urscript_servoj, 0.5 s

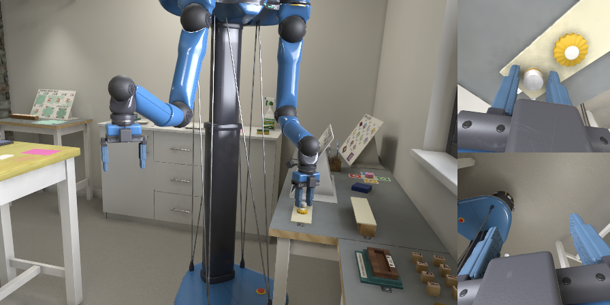R joints 48 13 102 0 -115 -48, 359 -531 1038, 0 0 -100, 0 -100 0, 94. L joints -17 -6 89 0 -83 16, 376 125 843, 0 0 -100, -2 -100 0, 38. Torso joints 841. Base. Camera 1399 -685 1318, -88 42 -22, 42 91 4
servoj([0.8461, 0.2286, 1.7813, -0.0002, -2.0102, -0.8460]) # right
rq_move(0) # right
servoj([-0.2967, -0.1069, 1.5593, 0.0026, -1.4522, 0.2756]) # left
rq_move(151) # left
set_torso([0.841])
set_base([0.000, 0.000, 0.0000])

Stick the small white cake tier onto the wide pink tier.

servoj([-0.2968, -0.1067, 1.5617, 0.0034, -1.4547, 0.2755]) # left
rq_move(195) # left
set_base([0.000, 0.000, 0.0001])
